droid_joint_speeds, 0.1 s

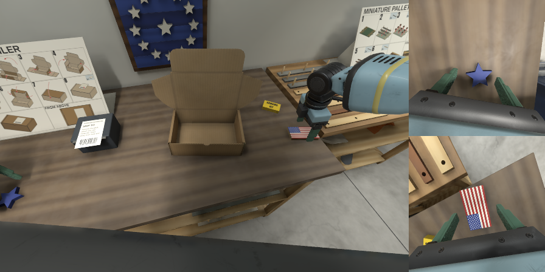R joints 122 34 -122 70 96 -72 120, 608 -336 37, -1 -18 -98, -100 -7 2, 85. L joints 142 106 -127 100 91 -81 -94, 306 588 36, 0 -17 -99, -100 -1 1, 85. Torso joints 414. Base. Head 4 53. Camera 184 6 513, 61 4 -80, 7 -100 0

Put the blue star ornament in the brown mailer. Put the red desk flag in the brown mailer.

[-0.09, -0.05, 0.00, -0.09, -0.02, 0.07, -0.01, 0.22, -0.59, -0.18, 0.23, -0.08, 0.18, 0.39, -0.04, 0.23, -0.008, 0.000, 0.000, 0.00, 0.00, 0.00]
